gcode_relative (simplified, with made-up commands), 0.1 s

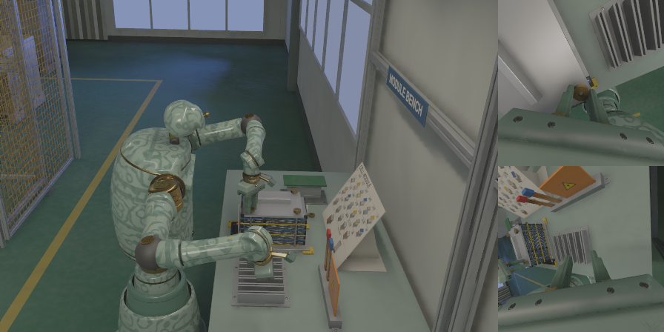R 420 -491 246, 26 52 -81, 1 -84 -54, 34. L 387 -28 189, 0 0 -100, -68 -74 0, 27. Base. Camera 288 -1688 1155, 5 90 -43, 100 -4 2

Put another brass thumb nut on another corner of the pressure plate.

T2 G91 G1 X0.0 Y0.0 Z0.0 A0.0 B0.0 C0.0 S50.0
